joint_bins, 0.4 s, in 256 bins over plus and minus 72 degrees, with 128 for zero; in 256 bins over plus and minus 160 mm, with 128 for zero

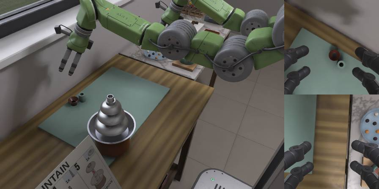R joints -9 -10 86 38 142 114 -128, 604 -118 229, 35 5 -94, 15 -99 0, 60, tips 18 -38 147, 18 38 146, -18 38 146, -18 -38 146. L joints 5 42 38 22 16 -95 146, 764 315 228, 36 24 -90, 54 -84 -1, 69, tips 18 43 146, 18 -42 147, -18 -43 146, -18 43 147. Torso joints 817. Base. Camera 106 842 765, 40 -65 -64, -83 -55 5

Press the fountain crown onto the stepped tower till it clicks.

128 128 128 128 128 128 128 122 128 128 128 128 128 128 128 128 128 128 128 128 127 135 121 125 126 132 128 140 128 128 128 128 128 128 128 128 128 128 128 128 128 128 128 128
